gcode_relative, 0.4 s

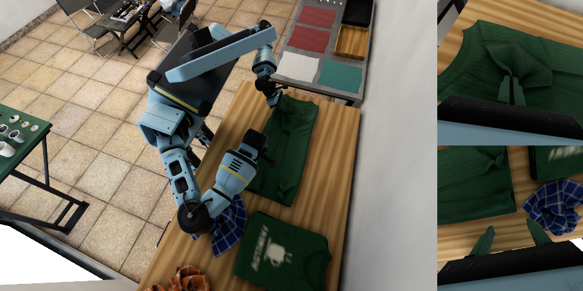R 372 -206 1010, 0 0 -100, 1 -100 0, 69. L 422 285 854, 67 0 -74, 1 -100 0, 5. Base. Camera 439 -593 1852, -24 45 -86, 92 38 -5

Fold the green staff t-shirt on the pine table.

T2 G91 G1 X0.0 Y0.0 Z0.0 A0.0 B0.0 C0.0 S40.5
